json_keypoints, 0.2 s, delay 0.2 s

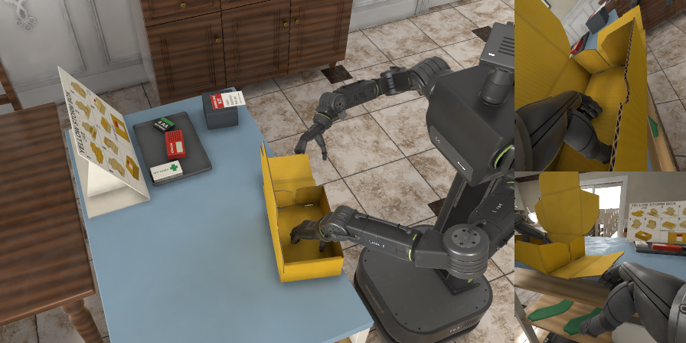R 415 -263 839, 15 67 -73, 99 -7 15, 66, tips 13 0 104, 18 78 106, 3 78 105, -11 79 102, -23 78 91. L 567 28 836, -2 4 -100, -50 86 5, 60, tips 12 -3 104, 17 -77 105, 3 -75 105, -10 -76 102, -23 -77 91. Base. Camera 1000 731 2046, -24 -62 -74, -93 37 -1
{"right": {"points": [396.6, -343.5, 926.1, 372.7, -260.2, 832.7, 457.3, -266.0, 845.2], "thumb": [12.8, -0.3, 104.2], "index": [17.5, 77.8, 105.6], "middle": [3.1, 78.3, 105.3], "ring": [-10.6, 79.2, 101.9], "little": [-23.1, 78.3, 90.5]}, "left": {"points": [569.0, 23.1, 956.3, 546.4, 62.6, 838.3, 586.7, -6.6, 834.6], "thumb": [12.4, -3.2, 104.5], "index": [17.4, -76.9, 105.3], "middle": [3.3, -74.9, 105.2], "ring": [-10.2, -76.3, 101.9], "little": [-22.9, -77.1, 91.0]}, "base": [0.0, 0.0, 0.000]}

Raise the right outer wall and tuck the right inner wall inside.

{"right": {"points": [417.3, -314.4, 988.6, 387.9, -251.5, 881.7, 471.1, -238.7, 901.2], "thumb": [12.9, -0.2, 104.3], "index": [17.5, 79.6, 104.6], "middle": [3.3, 77.6, 105.2], "little": [-23.4, 79.6, 89.9]}, "left": {"points": [570.3, 21.9, 948.7, 545.0, 64.9, 831.8, 587.0, -7.4, 826.2], "thumb": [12.5, -3.8, 104.4], "index": [17.4, -75.9, 105.4], "middle": [3.3, -84.0, 106.9], "ring": [-10.2, -76.4, 101.9], "little": [-23.6, -77.4, 90.4]}, "base": [0.0, 0.1, 0.000]}
